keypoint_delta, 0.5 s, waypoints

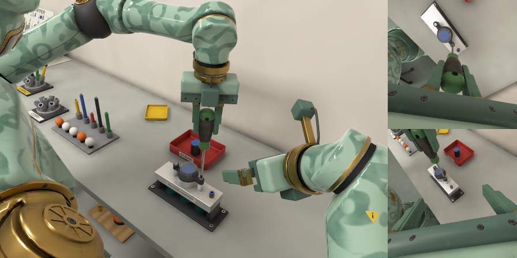R 133 346 379, -28 66 70, 93 0 38, 110. L 42 340 498, 0 100 0, 100 0 0, 32. Base. Camera 614, 3 57 82, 100 -5 0

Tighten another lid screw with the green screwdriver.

R500500500497500498505500502 L496504500468499466528499537 B500500500
